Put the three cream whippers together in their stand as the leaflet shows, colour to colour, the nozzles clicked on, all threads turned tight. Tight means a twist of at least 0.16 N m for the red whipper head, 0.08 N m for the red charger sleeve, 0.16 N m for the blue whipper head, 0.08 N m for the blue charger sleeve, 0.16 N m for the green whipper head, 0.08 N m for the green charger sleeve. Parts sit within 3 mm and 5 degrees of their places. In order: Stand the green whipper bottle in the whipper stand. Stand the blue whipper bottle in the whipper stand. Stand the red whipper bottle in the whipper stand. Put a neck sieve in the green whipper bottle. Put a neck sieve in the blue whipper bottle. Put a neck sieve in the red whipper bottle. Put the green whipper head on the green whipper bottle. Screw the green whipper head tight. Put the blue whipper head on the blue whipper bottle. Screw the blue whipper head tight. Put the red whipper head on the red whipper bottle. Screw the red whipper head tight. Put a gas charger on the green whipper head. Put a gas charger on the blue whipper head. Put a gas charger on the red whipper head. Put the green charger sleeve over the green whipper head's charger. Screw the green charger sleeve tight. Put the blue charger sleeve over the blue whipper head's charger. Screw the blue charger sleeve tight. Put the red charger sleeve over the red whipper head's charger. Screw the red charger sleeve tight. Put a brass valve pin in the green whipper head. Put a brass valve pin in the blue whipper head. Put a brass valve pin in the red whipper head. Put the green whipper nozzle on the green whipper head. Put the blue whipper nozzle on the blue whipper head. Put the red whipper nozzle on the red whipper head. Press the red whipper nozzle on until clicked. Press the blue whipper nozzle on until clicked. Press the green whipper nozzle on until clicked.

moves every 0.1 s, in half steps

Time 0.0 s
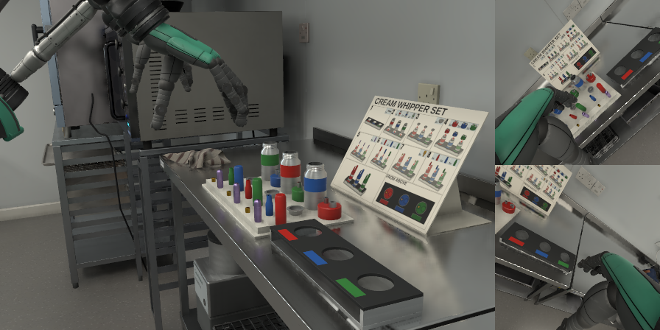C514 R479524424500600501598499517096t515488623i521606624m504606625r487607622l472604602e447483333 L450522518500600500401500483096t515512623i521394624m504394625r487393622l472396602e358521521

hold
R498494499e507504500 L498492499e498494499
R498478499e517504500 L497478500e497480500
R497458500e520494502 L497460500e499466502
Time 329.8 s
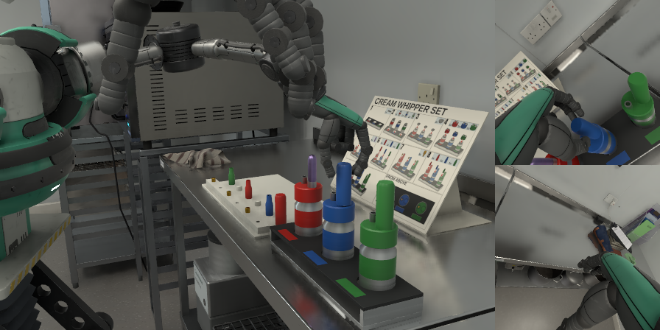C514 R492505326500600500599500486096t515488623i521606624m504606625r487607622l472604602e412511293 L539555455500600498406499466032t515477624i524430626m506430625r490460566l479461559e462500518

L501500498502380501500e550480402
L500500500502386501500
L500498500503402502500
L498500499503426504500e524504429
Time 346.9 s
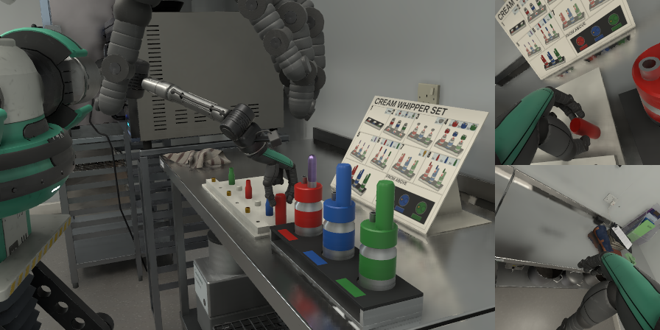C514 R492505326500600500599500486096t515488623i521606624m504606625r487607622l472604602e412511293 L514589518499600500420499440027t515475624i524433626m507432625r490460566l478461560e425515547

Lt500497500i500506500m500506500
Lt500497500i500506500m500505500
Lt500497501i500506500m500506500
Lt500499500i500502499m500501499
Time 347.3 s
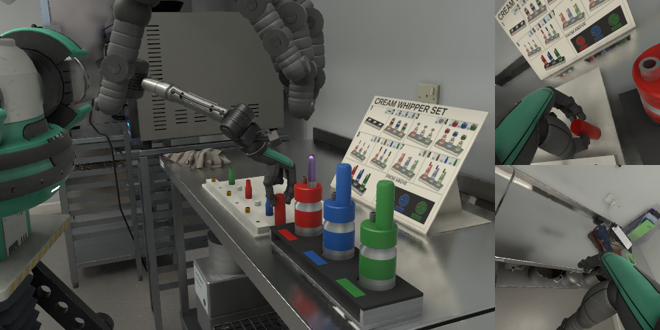C514 R492505326500600500599500486096t515488623i521606624m504606625r487607622l472604602e412511293 L515589518499600500420499440022t515475625i524438626m507437626r490460566l478461560e425515547

L500496500t501490497i499505498m499504498r500500498l501500499
L500472500t502479494i498508497m499508496r500500497l501500497
L503442499t502474491i498512496m499511495
L505410491m500511495r500500497l501500497
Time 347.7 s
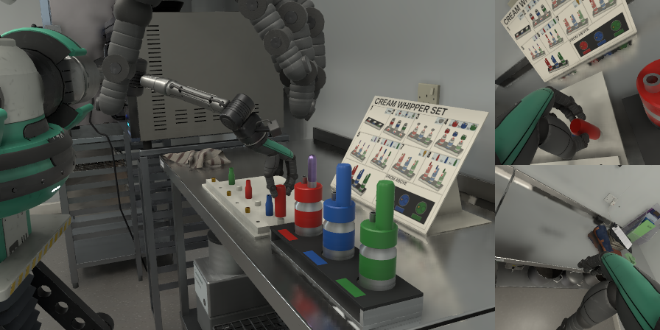C514 R492505326500600500599500486096t515488623i521606624m504606625r487607622l472604602e412511293 L515582518499600500420499440018t516471624i524438625m506437625r490460563l479461557e424515547

L507394479500498500500t502476492i498514496m500513495r500500497l501500497
L514388467500490500500i497514495e530468491
L520392456500480500500r500500497l500500498
L526396446500470500500r500500497l500500498
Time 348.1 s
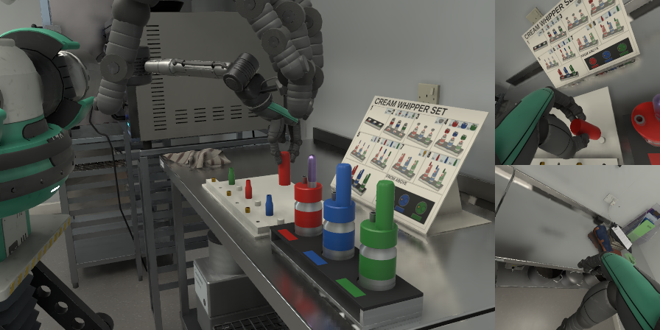C514 R492505326500600500599500486096t515488623i521606624m504606625r487607622l472604602e412511293 L518560511500600500426500433018t515472624i524439625m507438625r490460560l479461554e428509546

L526402437500464500500
L530408430502464501500
L531412428502464501500t502475491r500499498l500499499e592454434
L531420428500462500500e584450428
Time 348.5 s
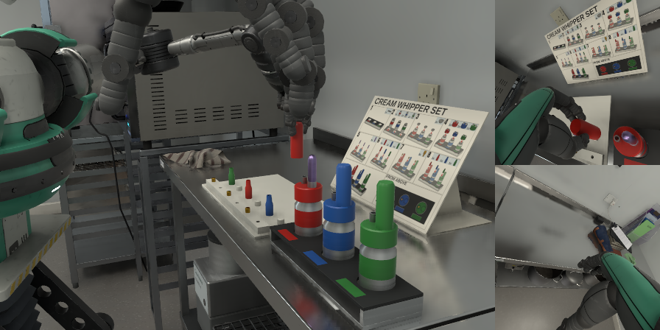C514 R492505326500600500599500486096t515488623i521606624m504606625r487607622l472604602e412511293 L524541497500600500445500416018t515472624i524439625m507438625r491460558l479460552e445501536

L527430430500462500500e571440423
L523448437500470500500r499499499l500499499e552438428
L520468447500480500500e536442435
L514502467500490500500e521466459
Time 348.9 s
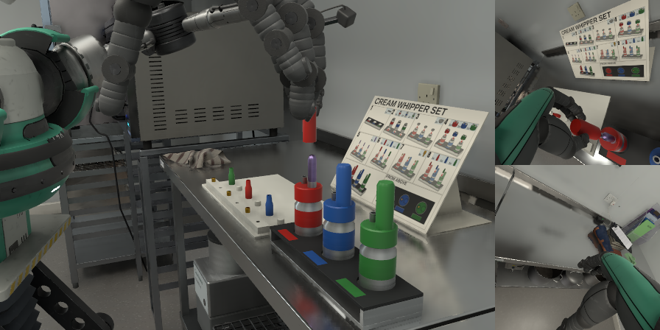C514 R492506326500600500599500486096t515488623i521606624m504606625r487607622l472604602e412511293 L529532485500600501462501407018t515472624i524439625m507438625r490459557l478459551e457490522

L507528483500496500500r500498499l500499499e510490483
L502528497
hold
hold
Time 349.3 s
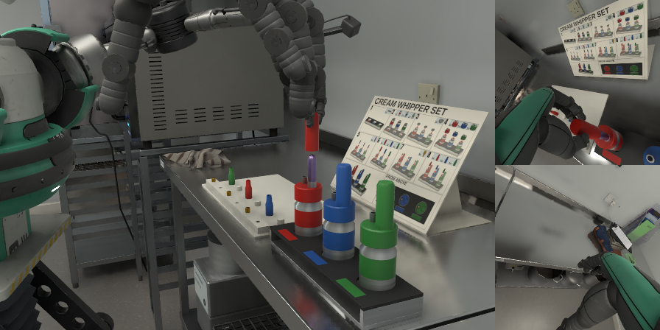C514 R492505326500600500599500486096t515488623i521606624m504606625r487607622l472604602e412511293 L529536484500600501463501407018t515472624i524439625m507438625r490457556l478458551e458488519

L500500500
L500500500
L500506500
L499514502
